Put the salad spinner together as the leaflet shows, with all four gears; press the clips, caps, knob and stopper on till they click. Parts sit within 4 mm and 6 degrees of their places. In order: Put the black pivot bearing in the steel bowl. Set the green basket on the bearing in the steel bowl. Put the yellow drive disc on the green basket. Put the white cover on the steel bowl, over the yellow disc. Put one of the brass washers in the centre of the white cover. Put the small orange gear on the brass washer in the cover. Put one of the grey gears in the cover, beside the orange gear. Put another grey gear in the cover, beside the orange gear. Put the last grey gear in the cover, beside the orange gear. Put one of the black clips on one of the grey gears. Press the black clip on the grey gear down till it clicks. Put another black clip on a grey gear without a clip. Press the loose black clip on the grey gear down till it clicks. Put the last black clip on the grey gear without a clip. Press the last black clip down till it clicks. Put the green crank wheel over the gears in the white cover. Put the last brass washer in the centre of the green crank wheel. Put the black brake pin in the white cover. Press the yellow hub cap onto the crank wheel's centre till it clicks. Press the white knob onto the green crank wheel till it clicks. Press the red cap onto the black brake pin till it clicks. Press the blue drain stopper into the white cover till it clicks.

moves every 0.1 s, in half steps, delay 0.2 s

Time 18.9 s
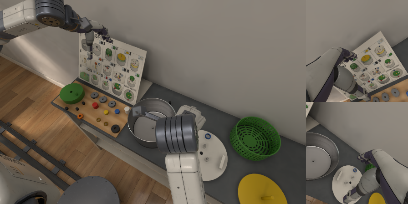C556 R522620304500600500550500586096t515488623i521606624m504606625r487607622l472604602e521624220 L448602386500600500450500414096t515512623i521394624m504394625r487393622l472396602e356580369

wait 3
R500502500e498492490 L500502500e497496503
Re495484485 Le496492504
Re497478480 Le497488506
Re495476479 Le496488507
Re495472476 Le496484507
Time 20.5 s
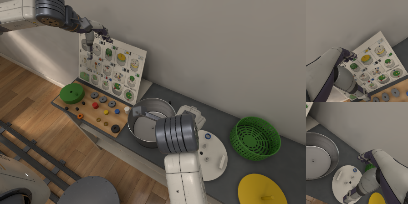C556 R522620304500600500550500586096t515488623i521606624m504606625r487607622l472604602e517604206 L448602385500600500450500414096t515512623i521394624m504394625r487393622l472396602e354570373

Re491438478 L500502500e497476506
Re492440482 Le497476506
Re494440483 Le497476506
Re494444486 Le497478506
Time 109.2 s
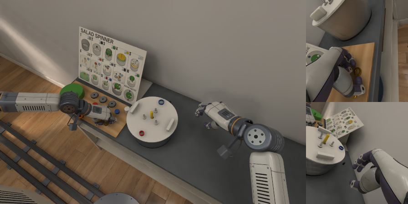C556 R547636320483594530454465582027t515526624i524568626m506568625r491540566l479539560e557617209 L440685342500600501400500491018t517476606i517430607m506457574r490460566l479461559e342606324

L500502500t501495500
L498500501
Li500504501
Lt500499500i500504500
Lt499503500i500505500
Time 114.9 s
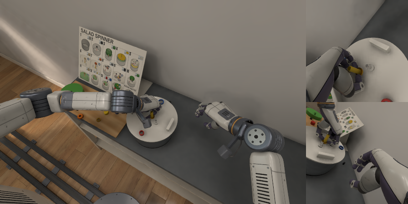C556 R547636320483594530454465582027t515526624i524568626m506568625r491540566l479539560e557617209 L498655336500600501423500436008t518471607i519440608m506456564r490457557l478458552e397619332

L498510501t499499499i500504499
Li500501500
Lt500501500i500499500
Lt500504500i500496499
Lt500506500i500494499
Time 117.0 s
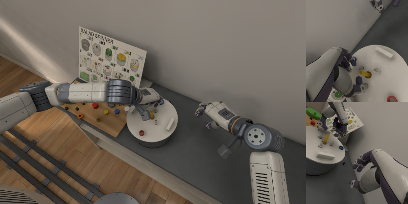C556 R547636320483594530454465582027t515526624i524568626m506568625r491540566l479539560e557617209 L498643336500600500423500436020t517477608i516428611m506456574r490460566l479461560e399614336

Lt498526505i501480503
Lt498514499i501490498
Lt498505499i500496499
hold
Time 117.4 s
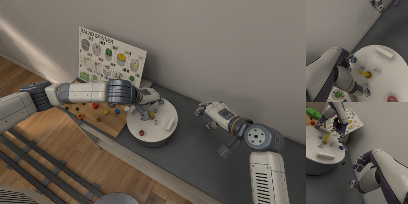C556 R547636320483594530454465582027t515526624i524568626m506568625r491540566l479539560e557617209 L498643336500600500423500436068t516509624i515397625m506456574r490460566l479461560e399614336

hold
hold
hold
L475492508496506498500t500488502i500515502
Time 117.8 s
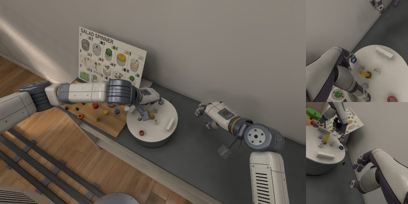C556 R547636320483594530454465582027t515526624i524568626m506568625r491540566l479539560e557617209 L498643336500600500423500436072t515512623i515394624m506456574r490460566l479461560e399614336

L446486515492514498500t500486502i500517502
L413482525486522496500t500487501i500514501
L396482528484528496500i500511500
L387488533482532497500i500510500
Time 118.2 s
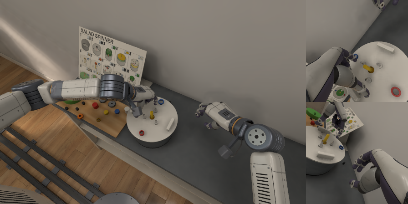C556 R547636320483594530454465582027t515526624i524568626m506568625r491540566l479539560e557617209 L486640339501600494416497445048t515497627i515412626m506456574r490460566l479461560e387612337

L389500532482532497500t500497498i500503499
L389512532481532495500t500492499i500504499
L391524531479532496500t500490500i500502500
L393534530479532496500t500498500i500506500m500500499r500500499l500500499
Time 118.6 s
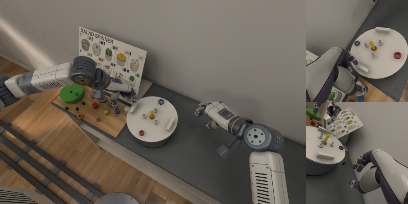C556 R547636320483594530454465582027t515526624i524568626m506568625r491540566l479539560e557617209 L466640344501599483407495463040t515493624i515419625m506456574r490460566l479461560e362606336

L394544532481530495500t500497500i500501500m500501500r500500501l500501500
L399550529484530496500t500498500i500503500r500500499
L399552529482530497500t500492500i500506500m500500497r500500498l501500498
L400552528482532497500t500499500i500501500m500499500r500499500l501500500
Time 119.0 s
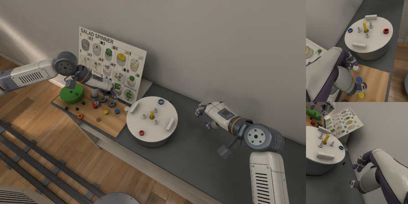C556 R547636320483594530454465582027t515526624i524568626m506568625r491540566l479539560e557617209 L444648350499596470401494484032t515487624i515423625m506457574r490460566l478461560e346602330

L401554529482532497500t500500499i500496500r500500501e485498490
L400554528484532496500t500502500m500500502l500500501
L400552528484530496500
L401554525482530497500
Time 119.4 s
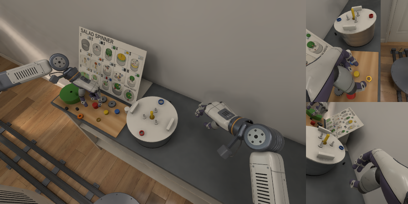C556 R547636320483594530454465582027t515526624i524568626m506568625r491540566l479539560e557617209 L424659355494591460400496507031t515485624i515422625m506456574r490460566l479461559e342602327

L411556522485530497500
L439554510490522499500
L468548497
L491532492
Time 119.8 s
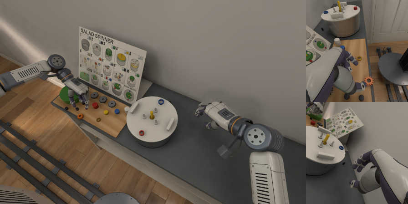C556 R547636321483594530454465582027t515526624i524568626m506568625r491540566l479539560e557617209 L406669359488587452403501525032t515486624i515421625m506456574r490460566l479461559e346606327

hold
hold
hold
L501518490t500494500i500505500
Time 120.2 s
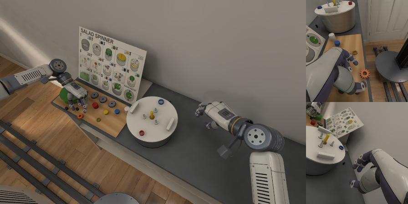C556 R547636320483594530454465582027t515526624i524568626m506568625r491540566l479539560e557617209 L405673358487587452403500526032t515486624i515421625m506456574r490460566l479461559e347607327

L502534480
L500536477t500494500
L499526482t500496500i500504500
L499514491t500496500i500504500
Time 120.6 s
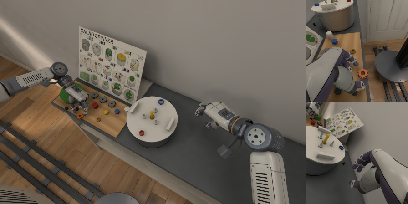C556 R547636320483594530454465582027t515526624i524568626m506568625r491540566l479539560e557617209 L405678355487587452404500526024t515480624i515426625m506456574r490460566l479461559e346609326

L501506497t500496500i500504500
Lt500496500i500504500
Lt500495500i500504500
Lt499495500i499505500
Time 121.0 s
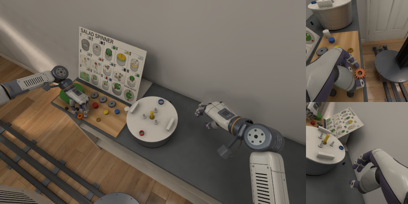C556 R547636320483594530454465582027t515526624i524568626m506568625r491540566l479539560e557617209 L405680354487587452403500526019t516476625i516429625m506456574r490460566l479461559e346610325

Lt499494500i499505500
Lt499494500i500505500
L498502501t499494500i500506500
Lt499495499i501506499
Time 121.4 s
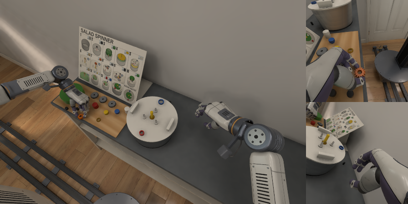C556 R547636320483594530454465582027t515526624i524568626m506568625r491540566l479539560e557617209 L405680353487587452403500526013t516472625i515432626m506456574r490460566l479461559e346610325

L498496501t499489496i501512496m500500498r500500498l500499498
L498484501t500483494i502518494m500500497r500500497l501500497
L509468499500494500500t501484495i502515496m500500497r500500497l501500497
L527460494500484500500t501490497i502509498m500500497r500500497l501500497
L542458489500474500500t500492498i501507498m500500497r500500497e475478493
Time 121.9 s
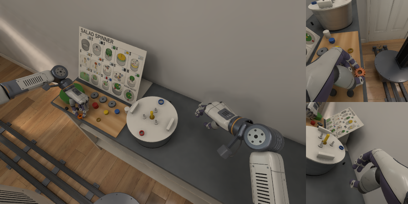C556 R547636321483594530454465582027t515526624i524568626m506568625r491540566l479539560e557617209 L405678354487587452403500526010t515470625i515435625m506456572r490460564l479461557e345608325

L555462487500466500500t501492498i501508498m500500497r500500497l500500498e475478493
L560464488500462500500m500500497r500500497l500500498
L562466487500460500500m500500497l500499498
L563466489499460498500t501490497i502510497m500500497r500499498
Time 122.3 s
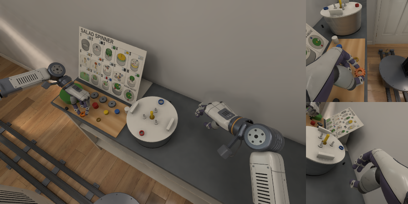C556 R547636320483594530454465582027t515526624i524568626m506568625r491540566l479539560e557617209 L415670351496587451400500507011t516470624i515434626m507456568r490460560l479461554e340604323

L564466486499460498500t501488497i502512497m500500497l500499499
L563466484500462500500t501487496i502513496r500499498l500499499
L563466484500462500500t501492498i501508498m500499498l500499499
L562468487500460500500r499499499
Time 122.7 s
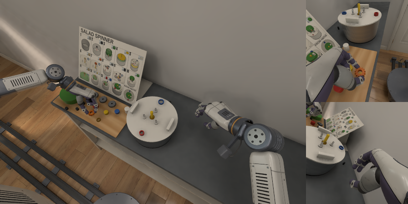C556 R547636320483594530454465582027t515526624i524568626m506568625r491540566l479539560e557617209 L428663349510587451402500480010t516470624i516434625m507456564r490459558l479459552e336602322

L564466486500460500500r499498500
L564466486500460500500
L564466483500460500500
L564466483499460498500
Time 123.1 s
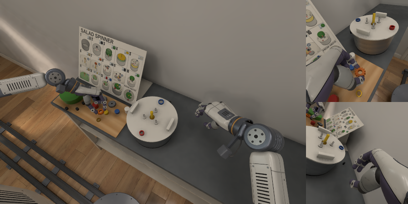C556 R547636320483594530454465582027t515526624i524568626m506568625r491540566l479539560e557617209 L441656346522587456411499454011t516471624i515434625m507455563r490458557l478459551e336600323

L564466483499462498500t501491498i501509498
L564466483500460500500t500492498i500508498
L565468485500460500500t500491498i501509498r500500499
L565466485500460500500
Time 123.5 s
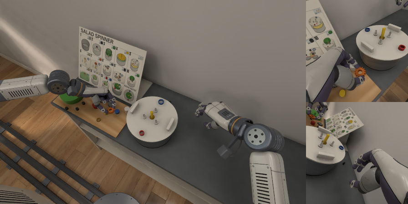C556 R547636320483594530454465582027t515526624i524568626m506568625r491540566l479539560e557617209 L455649343534587463426499432011t516471624i515434625m507455563r490457557l478459551e341604325

L565466485500460500500t501489497i502511497
L565466485500460500500t501487497i502512497
L565468485501460502500t501486496i502514496
L567466484501460502500t501484495i502516495r500499499
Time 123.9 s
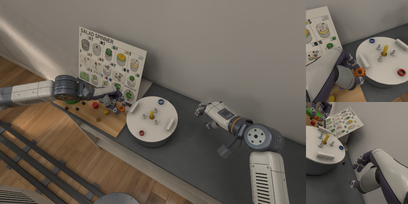C556 R547636320483594530454466582027t515526624i524568626m506568625r491540566l479539560e557617209 L468643340543586473448499415011t516470624i515434625m507455563r490457556l478459551e354615326

L566466482501460502500t501483495i502517495e612542509
L566468482500460500500e618532508
L566468482502462499500
L566468482501462502500
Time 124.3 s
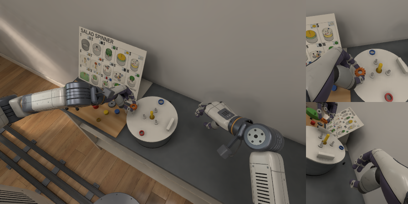C556 R547636320483594530454466582027t515526624i524568626m506568625r491540566l479539560e557617209 L481636338548587486474499404010t516470624i515434625m507455563r490457556l478459551e376624327

L564470483501460502500t501486496i502515496l500500499
L552486486501468502500t501488496i502513496
L533512490500482500500t501486496i503515496
L514522496500492500500t500488496i502513496
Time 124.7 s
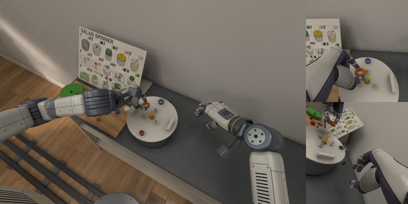C556 R547636320483594530454466582027t515526624i524568626m506568625r491540566l479539560e557617209 L494630335550586500500500400010t516470624i515434625m507455563r490457556l478459551e400627325

L502516499t500493498i501508498
Ll500500501
Lt500492498r500500501
hold
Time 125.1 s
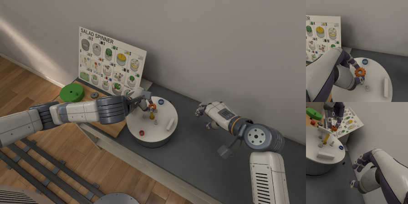C556 R547636321483594530454466582027t515526624i524568626m506568625r491540566l479539560e557617209 L497632334550587503506500400011t516471624i515435625m507455563r490457556l478459550e402628324

L500502500
L498512501
L497524502
L495532503501500502500e485504497
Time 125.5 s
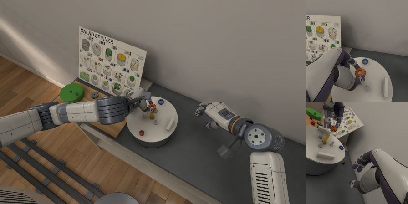C556 R547636320483594530454465582027t515526624i524568626m506568625r491540566l479539560e557617209 L497633334550587503506500400011t516471624i515435625m507455563r490457557l478459551e401628324

L497532502e485504497
L498526501e489504497
L498520501
L498512501
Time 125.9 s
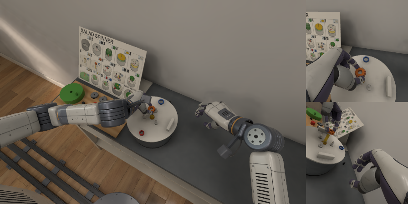C556 R547636320483594530454465582027t515526624i524568626m506568625r491540566l479539560e557617209 L497639335549587503506500400011t516471624i515435625m507455563r490457557l478459551e399630323

L500508500
hold
Lt500490498i501509498l501500500
Lt501488497i502511497
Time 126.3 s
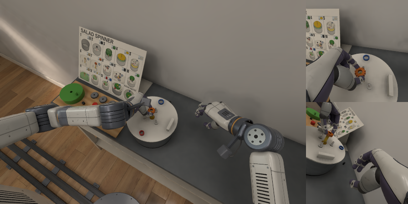C556 R547636320483594530454465582027t515526624i524568626m506568625r491540566l479539560e557617209 L496641335549587503506500400011t516471624i515434625m507455563r490457557l478459551e398630322

Lt501487496i502513496r500500499
L500504500t500485496i502515496
L500500500t500486496i502514496
L500492500t499492498i501508498
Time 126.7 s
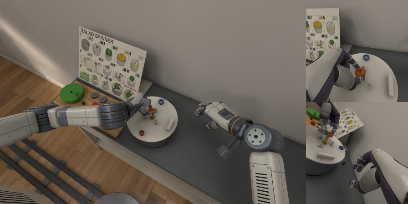C556 R547636320483594530454465582027t515526624i524568626m506568625r491540566l479539560e557617209 L496641335549587503506500400010t517470624i515435625m507455563r490457556l478459551e398630322

L500486500t500493498
L501486502i501508498
L500490500
L500494500
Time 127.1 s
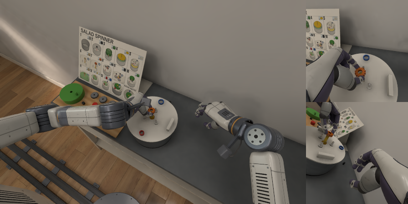C556 R547636320483594530454465582027t515526624i524568626m506568625r491540566l479539560e557617209 L496640335549587503506500400011t516471624i515434625m507455563r490457556l478459551e399630323

hold
hold
hold
L502506499504500502500
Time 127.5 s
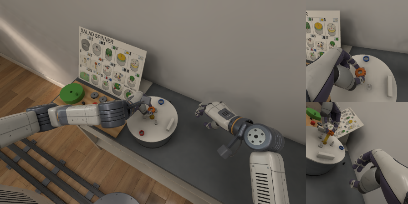C556 R547636320483594530454465582027t515526624i524568626m506568625r491540566l479539560e557617209 L496639335549587503506500400011t516471624i515434625m507455563r490457556l478459551e399630323

L501510497508500507500
L501512497
L499512498
L500508500
hold
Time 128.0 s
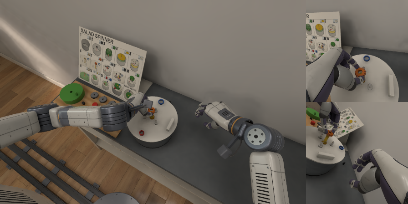C556 R547636320483594530454465582027t515526624i524568626m506568625r491540566l479539560e557617209 L496641334547588506506504400011t516471624i515434625m507455563r490457556l478459551e399630322

hold
L500518500
L500536500
L500546500e484508493
